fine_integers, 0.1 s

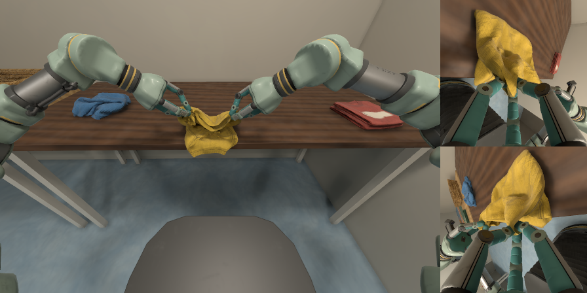R 523 -42 913, 33 67 -67, -68 -33 -66, 0, tips 0 -4 145, 11 2 151, 2 6 146. L 539 109 917, 34 -66 -67, 68 -32 66, 1, tips 0 8 147, 8 -6 148, -6 -6 148. Base. Head 0 40. Camera 110 0 1132, 76 0 -65, 0 -100 0
52311,-4172,91274,-20547,10414,156,0,0,-412,14549,1063,200,15068,223,610,14565,53944,10930,91694,20478,10544,-43,147,0,755,14734,818,-604,14805,-642,-554,14777,0,0,0,5,6994

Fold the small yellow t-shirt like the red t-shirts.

50694,-4927,87954,-20547,10423,404,5523,0,2580,12232,-3634,-2060,10317,3406,-1938,10751,52076,10819,88329,20473,10557,-329,4934,0,-2592,12115,-3159,1805,10744,3038,1803,10740,-1,1,0,3,6993
